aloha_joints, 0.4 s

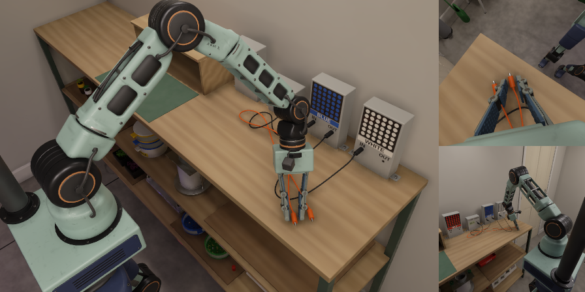R joints 1 50 -20 96 -11 47 123, 462 -227 24, -27 -33 -91, -77 64 0, 24. Torso joints 414. Base. Camera -42 -630 876, 42 59 -69, 76 -64 -8
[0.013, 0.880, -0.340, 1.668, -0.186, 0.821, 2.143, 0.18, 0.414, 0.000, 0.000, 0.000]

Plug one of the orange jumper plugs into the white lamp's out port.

[0.012, 0.880, -0.341, 1.670, -0.187, 0.817, 2.144, 0.00, 0.414, 0.000, 0.000, 0.000]
